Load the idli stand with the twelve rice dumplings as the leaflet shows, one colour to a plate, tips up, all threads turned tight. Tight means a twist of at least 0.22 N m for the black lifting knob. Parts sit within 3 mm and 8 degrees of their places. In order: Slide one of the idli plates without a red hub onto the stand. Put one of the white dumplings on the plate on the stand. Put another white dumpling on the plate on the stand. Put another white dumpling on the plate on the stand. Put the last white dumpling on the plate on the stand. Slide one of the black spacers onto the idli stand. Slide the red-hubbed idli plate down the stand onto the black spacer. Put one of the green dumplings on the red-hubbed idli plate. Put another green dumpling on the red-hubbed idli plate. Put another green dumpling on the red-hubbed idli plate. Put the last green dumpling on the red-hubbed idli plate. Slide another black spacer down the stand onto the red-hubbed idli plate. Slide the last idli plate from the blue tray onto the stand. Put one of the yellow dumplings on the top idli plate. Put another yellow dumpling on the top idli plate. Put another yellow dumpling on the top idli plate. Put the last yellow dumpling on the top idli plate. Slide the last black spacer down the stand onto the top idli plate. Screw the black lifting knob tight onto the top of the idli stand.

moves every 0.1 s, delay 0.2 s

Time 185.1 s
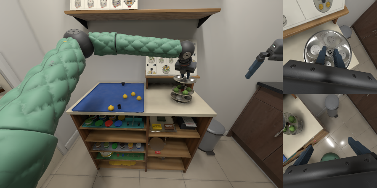C530 R616532331516594530588500452110e686517225 L575556406538582544576500435024e429503368

L498516499
L498511499
L498506499e507504502
L498502499
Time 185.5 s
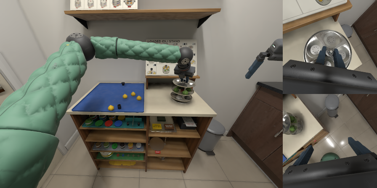C530 R616532331516594530588500452110e686517225 L575564405538582544576500435024e429507369

hold
hold
L498499499500500500510
hold
hold
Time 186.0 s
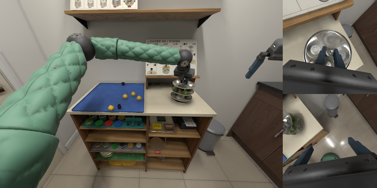C530 R616532331516594530588500452110e686517225 L575565405538582544576500435024e429506369

hold
L498496499
L496486496
L491474492500499500500
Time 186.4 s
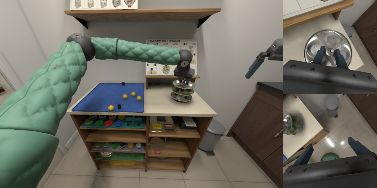C530 R616532331516594530588500452110e686517225 L575565405538582544576500435034e429506369

L480467489499497501500
L468467489497495502500e482485491
L457481494495493504500e476490492
L449500500494490505500e474499495
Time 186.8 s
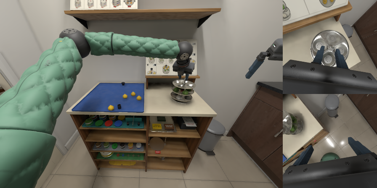C530 R616532331516594530588500452110e686517225 L567553402535583544579500438034e422500365

L446512504493488505500e472506497
L447516505492488504513e473508497
L447517504492488504500e472509497
L447516504492488504500e473510497
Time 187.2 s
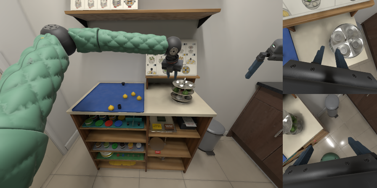C530 R616532332516594530588500452110e686517225 L545556403522589540587500452034e408500362

L447516503491488504500e473511496
L447516504491488504500e472513496
L448516504492489503500e472514495
L449516503492489503500e472513494
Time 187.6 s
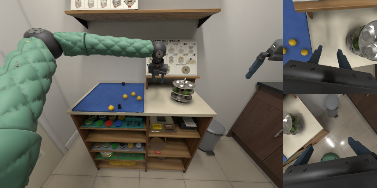C530 R617532331516594530588500452110e687517225 L523564405511594531595500468047e393504360

L448516503491488503500e472514493
L449514503491488502500e472514492
L449515504492488501500e470517491
L450515504492489501500e473517491
